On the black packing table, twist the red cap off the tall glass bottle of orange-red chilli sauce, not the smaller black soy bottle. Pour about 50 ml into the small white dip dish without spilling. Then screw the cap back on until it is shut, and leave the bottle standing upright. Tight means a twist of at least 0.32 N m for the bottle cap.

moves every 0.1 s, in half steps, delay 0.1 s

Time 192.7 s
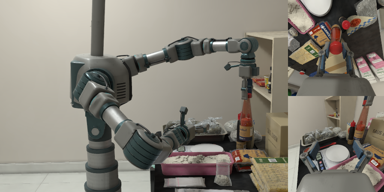C512 R549618627552500585585500448096e493599508 L610594648500600501563499578035e546544697

L497552503
L497536503
L495524504
L494520502
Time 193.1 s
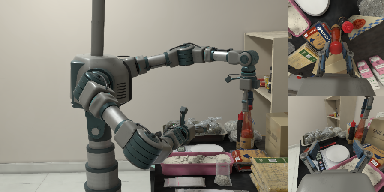C512 R549618627552500585585500448096e493599508 L611607649500600501563499578035e547550699

L496512502498500501500
hold
hold
hold
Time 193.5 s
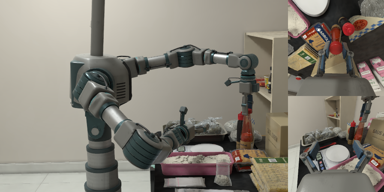C512 R548618627552500585585500448096e493599508 L610610649500600500563500578035e548552700

hold
R498498501
R499500503
hold
